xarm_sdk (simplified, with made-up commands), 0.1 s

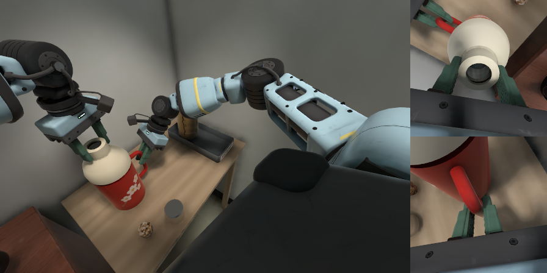R 596 -129 107, 0 66 -76, 100 0 0, 15. L 570 -37 259, 0 0 -100, -54 84 0, 52. Base. Camera 177 -56 567, 53 -49 -70, -68 -73 0
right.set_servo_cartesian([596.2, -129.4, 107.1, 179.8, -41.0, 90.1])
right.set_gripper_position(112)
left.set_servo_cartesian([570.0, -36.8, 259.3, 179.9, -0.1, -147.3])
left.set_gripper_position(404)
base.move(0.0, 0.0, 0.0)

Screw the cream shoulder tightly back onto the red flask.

right.set_servo_cartesian([596.2, -129.4, 107.2, 179.4, -40.9, 90.4])
right.set_gripper_position(0)
left.set_servo_cartesian([569.3, -36.1, 259.3, 179.9, -0.1, -152.3])
left.set_gripper_position(303)
base.move(0.0, 0.1, 0.0)
